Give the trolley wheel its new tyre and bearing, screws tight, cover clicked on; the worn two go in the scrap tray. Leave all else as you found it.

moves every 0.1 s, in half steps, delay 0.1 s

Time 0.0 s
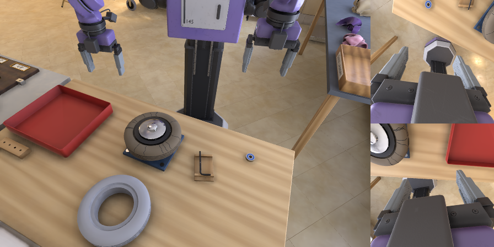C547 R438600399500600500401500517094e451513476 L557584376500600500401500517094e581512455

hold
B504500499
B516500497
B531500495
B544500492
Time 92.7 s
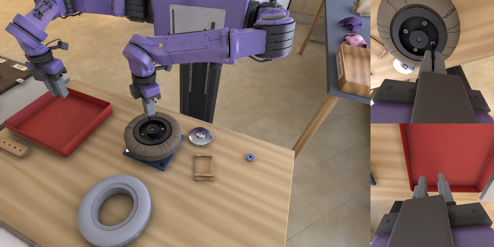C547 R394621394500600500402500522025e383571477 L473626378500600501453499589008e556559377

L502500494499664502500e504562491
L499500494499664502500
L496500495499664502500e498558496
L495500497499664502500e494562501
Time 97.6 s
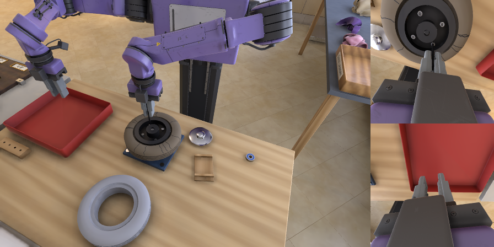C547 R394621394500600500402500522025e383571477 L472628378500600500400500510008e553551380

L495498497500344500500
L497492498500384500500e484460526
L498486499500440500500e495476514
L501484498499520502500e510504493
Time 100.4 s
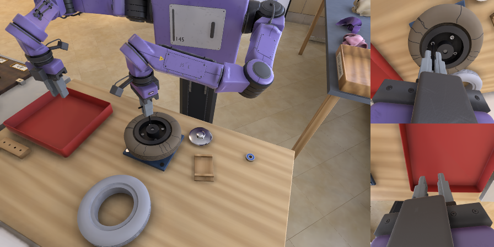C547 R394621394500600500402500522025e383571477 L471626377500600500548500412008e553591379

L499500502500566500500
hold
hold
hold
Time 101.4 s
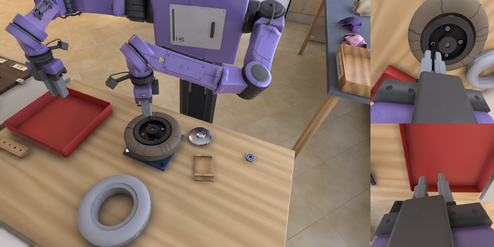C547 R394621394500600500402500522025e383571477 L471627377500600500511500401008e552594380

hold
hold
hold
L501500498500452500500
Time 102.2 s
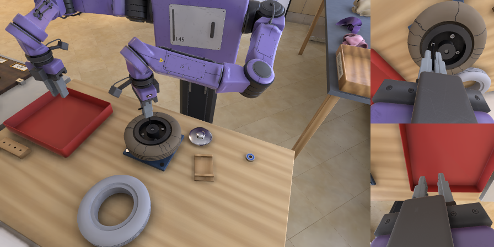C547 R394621394500600500402500522025e383571477 L471628377500600500557500418008e553591378

L505498496500336500500e509446487
L505498496500336500500e511444488
L507498497500336500500e514448490
L507498500500336500500e510444493
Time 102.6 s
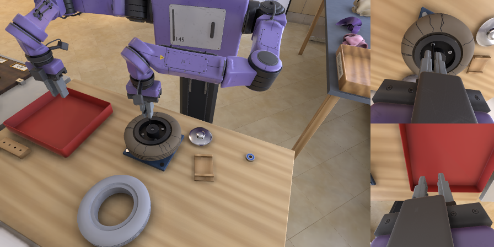C547 R394621394500600500402500522025e383571477 L472628376500600500600500492008e555583376

L507498500500336500500e509446494
L506498502501336498500
L506498502501336498500e503444500
L505498503501334498500
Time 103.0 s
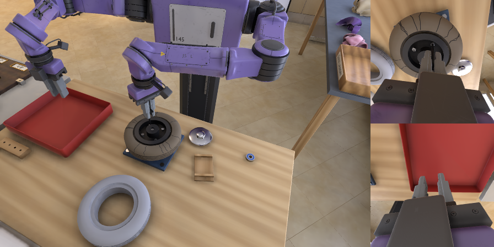C547 R394621394500600500402500522025e383571477 L472628377500600500569500572008e557574375

L504498505500334500500e499444504
L504498505500336500500
L501498506500336500500e495442511
L499498504500336500500
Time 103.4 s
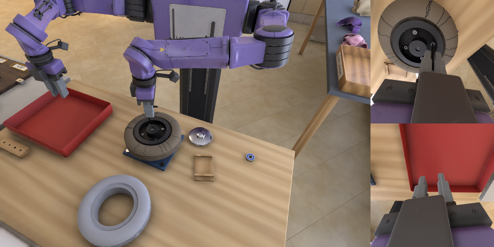C547 R394621394500600500402500522025e383571477 L473628377500600500487500599008e557565376

L498498506501336498500e487440518
L497498505500336500500
L496498502500336500500e481444523
L496498502500336500500
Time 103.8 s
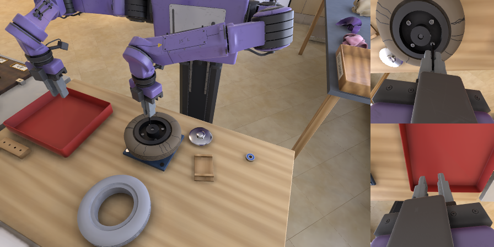C547 R394621394500600500402500522025e383571477 L472628378500600500414500552008e555555378

L494498501500336500500e478444531
L496498499500334500500
L495498497500344500500e476450534
L497492498500384500500
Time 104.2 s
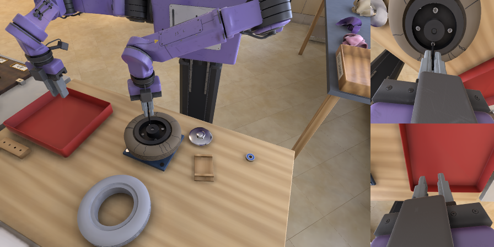C547 R394621394500600500402500522025e383571477 L472628378500600500406500466008e551546383

L498486499500442500500
L503484500499520502500
L504490501499588502500e518526478
L506496502500632500500e524548466
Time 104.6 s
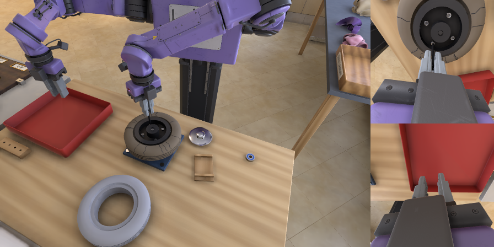C547 R393621394500600500402500522025e383571477 L471626378500600500418500442008e549541386

L507500500500652500500
L506500499500660500500e522560466
L505500496500662500500e522562469
L505500496500664500500
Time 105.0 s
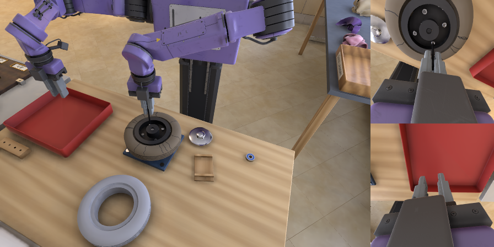C547 R394621394500600500402500522025e383571477 L472626378500600500402500520008e553548381

L503500495500664500500e516564477
L503500495500664500500
L502500494500664500500e512564484
L502500494499664502500e508566486
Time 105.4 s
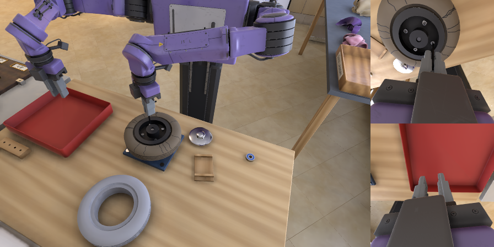C547 R394621394500600500402500522025e383571477 L473626378500600501454499589008e556558377

L500500493499664502500
L499500494499664502500e500564493
L496500495498664499500
L495500497498664499500e494564501
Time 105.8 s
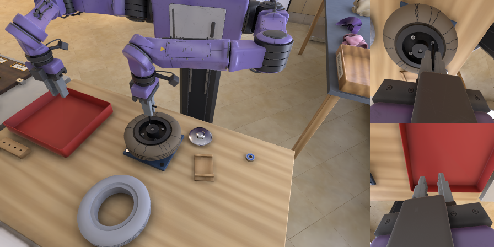C547 R394621394500600500402500522025e383571477 L473626377500600501540500592008e557568375

L495500497500664500500
L495500497500664500500e492558504
L496500499500664500500e493560507
L494500501499664502500
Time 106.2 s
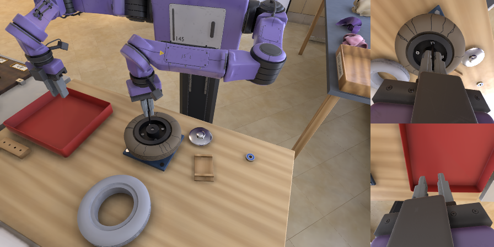C547 R394621394500600500402500522025e383571477 L472626376500600500596500526008e556577375

L495500504499664502500e487556511
L495500504500664500500e488554513
L497500505500664500500
L498500506500664500500e484554518
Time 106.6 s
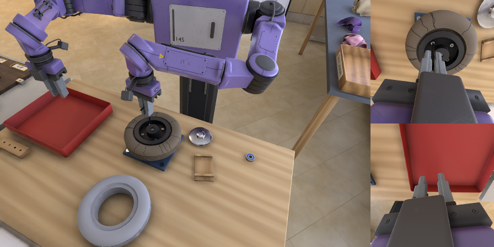C547 R394621394500600500402500522025e383571477 L471626377500600500581500441008e554586377

L500500507500656500500
L499500504500614500500
L500500503500566500500
L500500500
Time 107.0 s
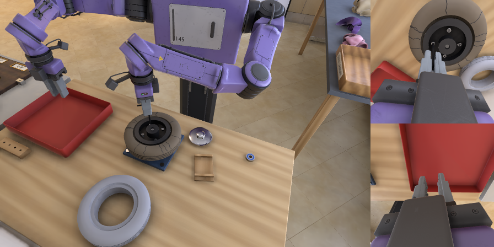C547 R394621394500600500402500522025e383571477 L471626377500600500518500402008e552593379

hold
hold
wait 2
L500508500
L500516500e500522507
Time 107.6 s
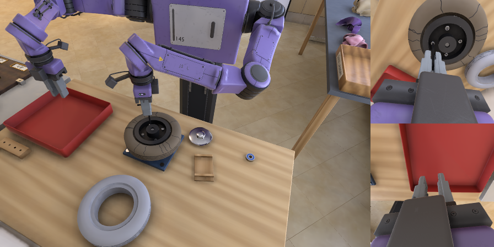C547 R394621394500600500402500522025e383571477 L471626377500600500510500401008e551594380

L502516501e500522507
L500510503e499514504
hold
hold
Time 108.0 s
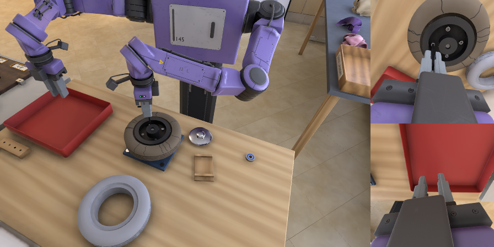C547 R394621394500600500402500522025e383571477 L471628377500600500511500401008e551597381

L500500497500450500500
L501498496500402500500e509468487
L502498494500362500500
L502498494500346500500e514452483
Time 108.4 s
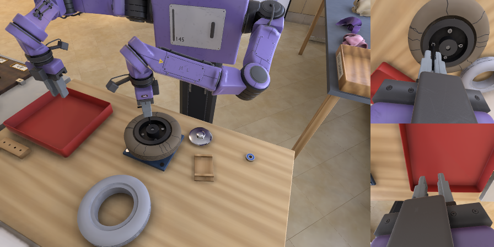C547 R394621394500600500402500522025e383571477 L471628377500600500530500405008e552594380

L505498493500338500500
L506498495500336500500e516448484
L505498496500336500500e514452488
L507498497500336500500
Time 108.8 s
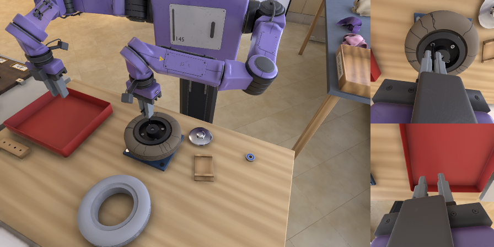C547 R394621394500600500402500522025e383571477 L471628376500600500592500460008e554586377

L506498499500336500500e511446491
L507498500500336500500e513444492
L506498502500336500500e509446494
L506498502500336500500
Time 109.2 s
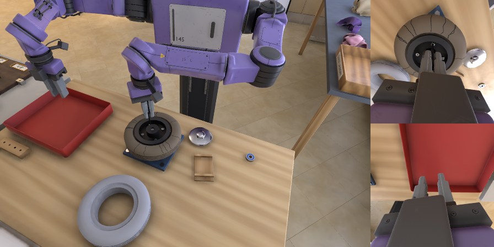C547 R394621394500600500402500522025e383571477 L472628376500600500589500546008e556578375

L505498503501336498500e502438501
L504498505501336498500e498442503
L503498507501336498500
L501498506500336500500e493438510
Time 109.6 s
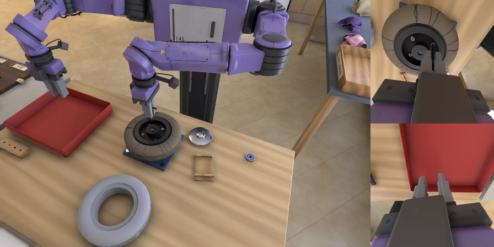C547 R394621394500600500402500522025e383571477 L473628377500600500520500598008e557569375

L501498506500334500500e492442511
L499498504500334500500
L498498503500336500500e486438520
L496498502500336500500e482440522
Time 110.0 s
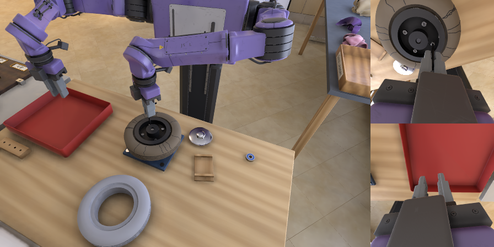C547 R394621394500600500402500522025e383571477 L473628378500600500436500577008e556559377

L496498502500336500500
L494498501500336500500e477442528
L494498501500336500500
L496498499500344500500e477448533
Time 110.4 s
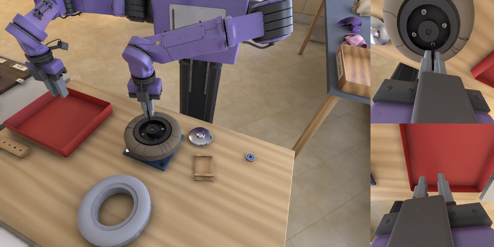C547 R394621394500600500402500522025e383571477 L472628378500600500400500498008e553549381

L497492498500384500500
L498486499500440500500
L501484498500520500500e508504496
L504490501500588500500e518530478
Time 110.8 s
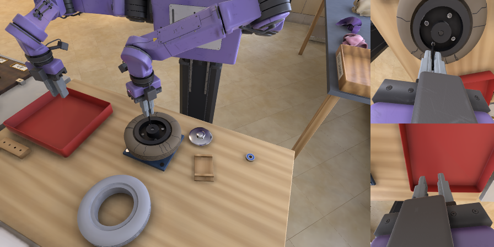C547 R393621394500600500402500522025e383571477 L471627378500600500423500436008e550543385

L506496502500632500500e525548469
L506500499500652500500
L507500497500660500500e522560469
L506500499500664500500
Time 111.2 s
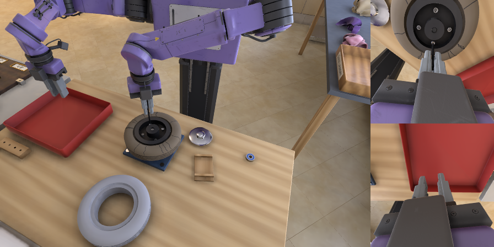C547 R394621394500600500402500522025e383571477 L472626378500600500401500486008e553548381

L507500497500664500500e517562476
L505500496500664500500e515564479
L505500493500664500500
L502500494500664500500e508566486
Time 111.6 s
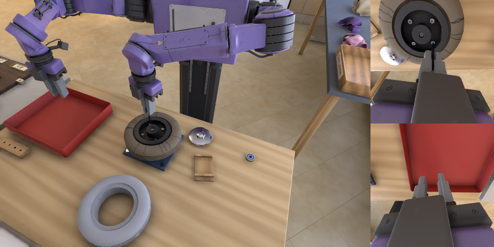C547 R394621394500600500402500522025e383571477 L473626378500600500427500568008e556557377

L500500493500664500500
L500500493500664500500e503564492
L497500493499664502500
L496500495500664500500e497562500
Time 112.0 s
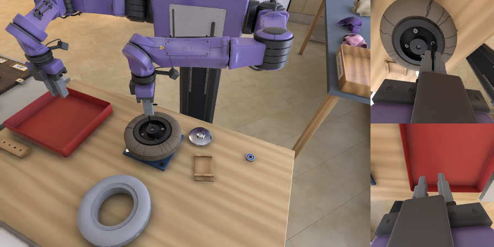C547 R394621394500600500402500522025e383571477 L473626377500600500508500600008e557567375

L495500497500664500500
L495500497500664500500e492562504
L494500498499664502500
L496500499499664502500e489562509
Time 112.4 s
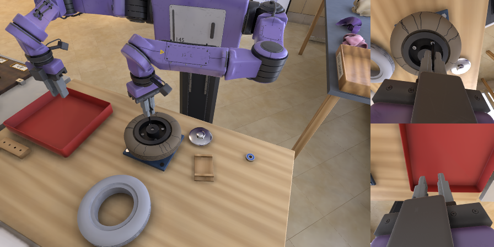C547 R394621394500600500402500522025e383572477 L472625376500600500583500556008e556576375

L496500502499664502500
L495500504500664500500e485558514
L495500504500664500500
L497500505500664500500e483554517
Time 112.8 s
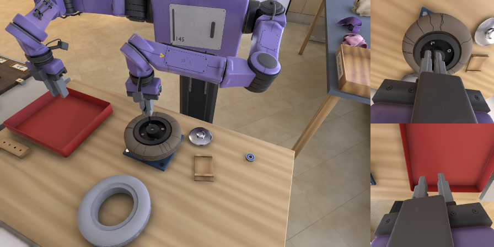C547 R394621394500600500402500522025e383571477 L471625376500600500596500471008e554585377

L497500505500664500500
L499500504499656502500
L500500503499614502500e494520508
L500500503500566500500
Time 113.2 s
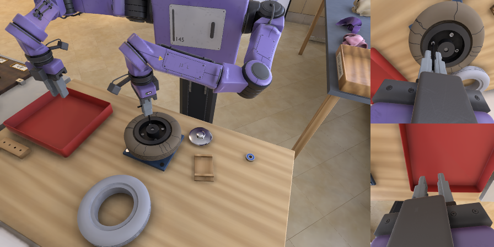C547 R394621394500600500402500522025e383571477 L471626377500600500538500408008e552593379

hold
L500500500500510500500
hold
hold
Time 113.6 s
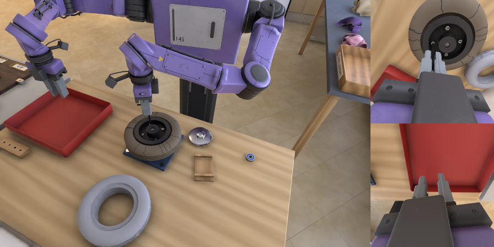C547 R394621394500600500402500522025e383571477 L471626377500600500511500401008e551594380

hold
L502506501
L500514503
hold
hold
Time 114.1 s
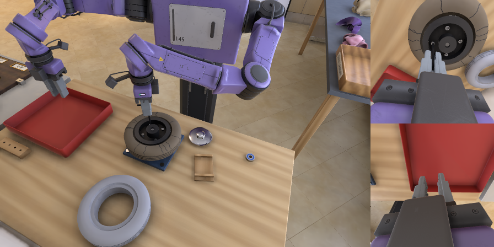C547 R394621394500600500402500522025e383571477 L471626377500600500510500401008e552594380

L500504500
hold
hold
hold
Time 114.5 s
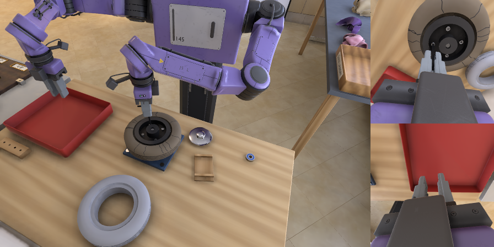C547 R394621394500600500402500522025e383571477 L471627377500600500510500401008e552595380

L501500498500450500500e502486494
L501498496500400500500
L502498494500362500500e512458484
L503498492500346500500
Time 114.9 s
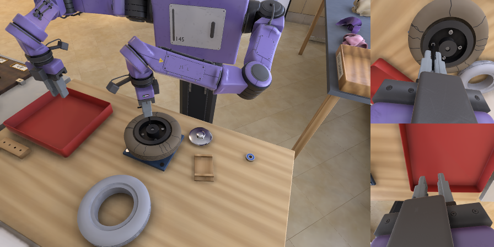C547 R394621394500600500402500522025e383571477 L471628377500600500539500408008e552593379

L505498493500340500500e513452485
L506498495500336500500e515450486
L507498497500336500500e514448488
L507498497500336500500
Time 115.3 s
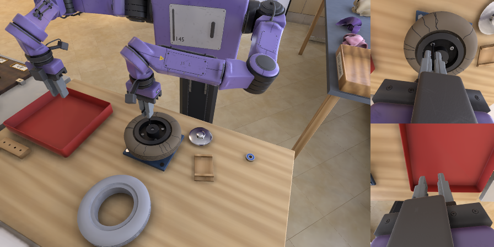C547 R394621394500600500402500522025e383571477 L471627376500600500595500470008e554586377

L506498499500336500500e509442491
L507498500500336500500
L506498502500336500500e505448496
L506498502500336500500
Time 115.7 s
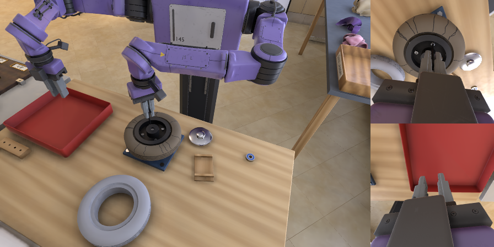C547 R394621394500600500402500522025e383571477 L472627376500600500583500556008e556577375

L505498503501336498500e503442502
L504498505501334498500e499442504
L503498507501334498500
L500498507500336500500e495438511
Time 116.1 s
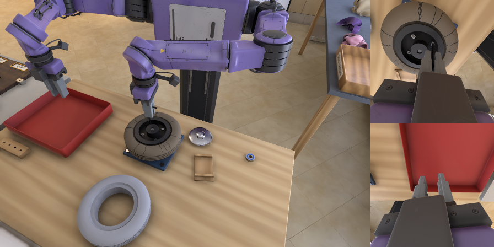C547 R394621394500600500402500522025e383571477 L473627377500600500509500600008e557568375

L500498507500336500500e491440513
L498498506500336500500
L498498503500336500500e486440520
L496498502500336500500
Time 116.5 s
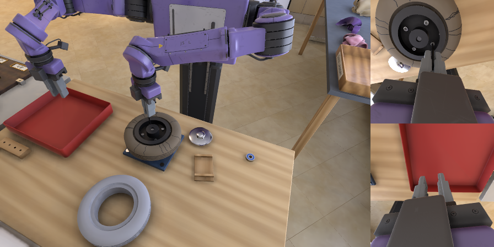C547 R394621394500600500402500522025e383571477 L473627378500600500428500569008e556558377

L496498502500336500500e481442526
L494498501500336500500
L496498499500336500500e477446533
L495496497500344500500
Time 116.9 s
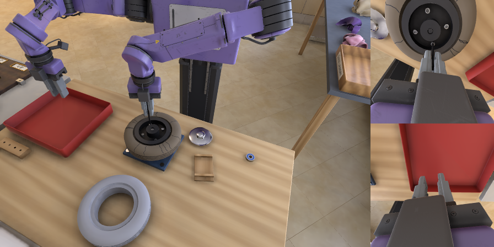C547 R394621394500600500402500522025e383571477 L472627378500600500401500487008e552548381

L497484498500384500500
L498470499500440500500e497468518
L502462501500520500500e514494498
L506466502500588500500e524518480
